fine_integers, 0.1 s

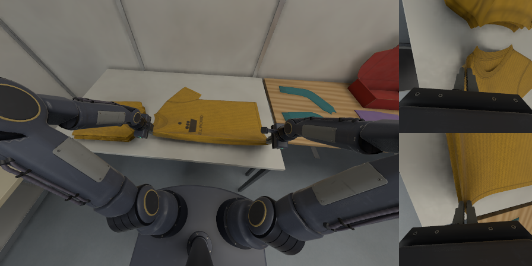R 429 -319 71, 31 1 -95, 95 1 31, 5. L 423 312 73, 31 0 -95, 95 1 31, 4. Base. Head 6 56. Camera 43 7 671, 55 6 -83, 10 -100 0
42909,-31856,7147,20423,20647,3297,458,42262,31242,7302,20391,20667,3186,403,0,0,0,990,9787

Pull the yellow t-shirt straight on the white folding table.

40632,-31981,5435,20136,20373,3667,0,39981,31212,5600,20134,20467,3640,0,-4,4,2,996,9788
